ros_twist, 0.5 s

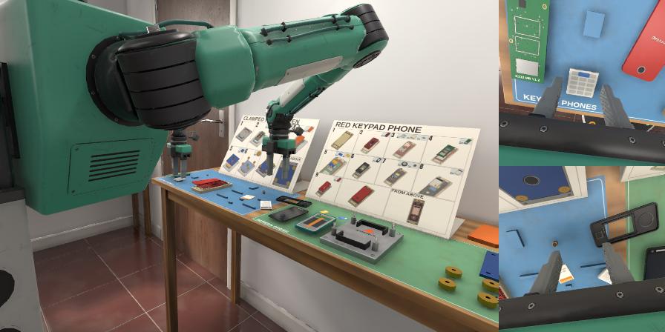R 623 -125 84, 0 0 -100, -18 -98 0, 54. L 548 286 32, -1 1 -100, -17 -98 -1, 50. Base. Camera -192 -579 305, 80 56 -21, 58 -82 3

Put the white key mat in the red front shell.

right_twist: {linear: {x: 0.000, y: 0.000, z: 0.000}, angular: {x: 0.00, y: 0.00, z: 0.00}}
right_gripper: {position: 0.054}
left_twist: {linear: {x: 0.000, y: 0.000, z: -0.022}, angular: {x: 0.00, y: 0.00, z: -0.02}}
left_gripper: {position: 0.050}
cmd_vel: {linear: {x: 0.000, y: 0.000}, angular: {z: 0.000}}
